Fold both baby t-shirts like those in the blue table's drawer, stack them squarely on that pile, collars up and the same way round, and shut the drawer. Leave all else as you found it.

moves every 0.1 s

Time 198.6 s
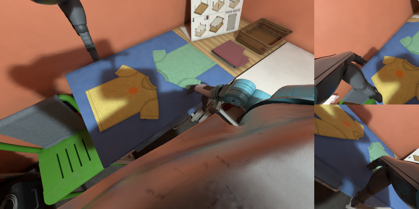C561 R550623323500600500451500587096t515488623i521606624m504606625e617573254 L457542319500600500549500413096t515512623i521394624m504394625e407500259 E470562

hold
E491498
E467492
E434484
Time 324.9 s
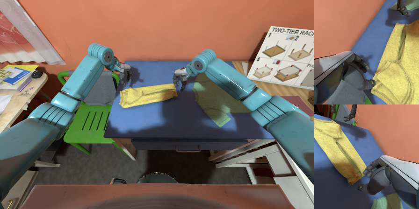C554 R532613363504600491452510587034t515522624i521572626m504572626e587571292 L457611369496599488463487408035t515478624i521428626m505428625e419577291 E500555

R516486493505485503500 L482487493507513497500
R516487493504485503500e524493491 L482487493507513497500
R516486494504485503500 L482486493506513497500
R515487495504486503500 L483488493505512498500
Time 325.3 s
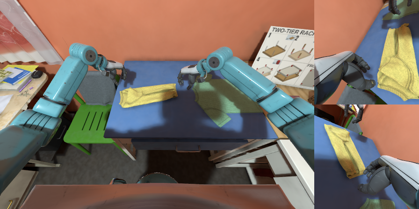C554 R539608361501600498434502575035t515522624i521572626m504572626e597568288 L450605366499600498446498416035t515478624i521428626m505428625e410578286 E500555

R510492496503491502500 L489492496504508499500
R504497498
hold
hold
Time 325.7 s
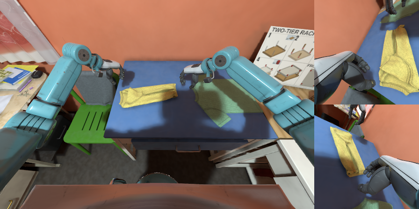C554 R540606360500600500430500571035t515522624i521572626m504572626e600568286 L448604366500600501442500419035t515478624i521428626m505428625e407578284 E500555

hold
B501501499
B506504489
B515509472
B524514455
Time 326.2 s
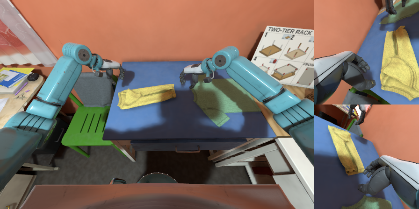C554 R540606360500600500430500571035t515522624i521572626m504572626e600568287 L448603366499600501442500419035t515478624i521428626m505428625e407578285 E500555

B530518444
B532519441
B529518446
B522514459
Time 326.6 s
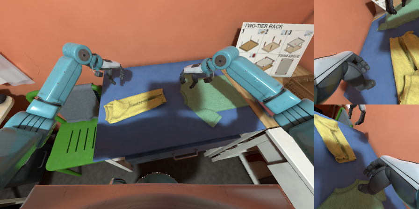C554 R540606360500600500430500571035t515522624i521572626m504572626e600568286 L448604366499600500442500419035t515478624i521428626m505428625e407578284 E500555

B513508477
hold
hold
hold
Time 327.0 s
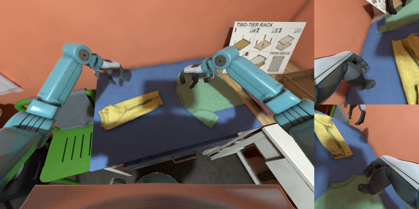C554 R540606360500600500430500571035t515522624i521572626m504572626e600568286 L448604366499600500442500419035t515478624i521428626m505428625e407578285 E500555

hold
hold
hold
hold
